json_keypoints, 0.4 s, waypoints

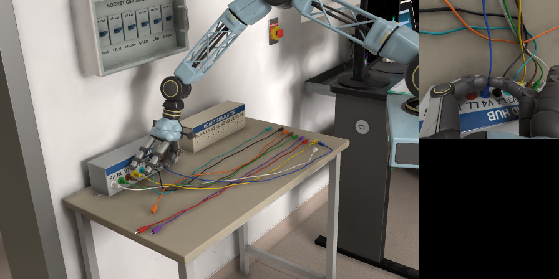R 891 -12 35, 19 23 -96, 27 92 28, 1, tips 0 -15 158, 30 122 159, 0 9 159, -30 122 159. Base. Camera 260 1490 799, 27 -88 -38, -96 -27 -6
{"arm": {"points": [868.3, -39.7, 149.9, 887.7, -21.5, 32.4, 893.4, -2.6, 38.1], "thumb": [0.0, -15.2, 157.7], "index": [30.3, 122.5, 159.0], "middle": [0.0, 8.6, 158.8], "ring": [-30.3, 122.2, 159.2]}, "base": [0.0, 0.0, 0.000]}

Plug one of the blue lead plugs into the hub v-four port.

{"arm": {"points": [881.4, -45.9, 152.9, 902.2, -27.8, 35.7, 907.6, -9.4, 41.2], "thumb": [0.0, -5.7, 153.5], "index": [30.3, 109.6, 168.9], "middle": [0.0, -2.2, 152.3], "ring": [-30.3, 109.4, 169.0]}, "base": [-0.3, 0.0, 0.000]}
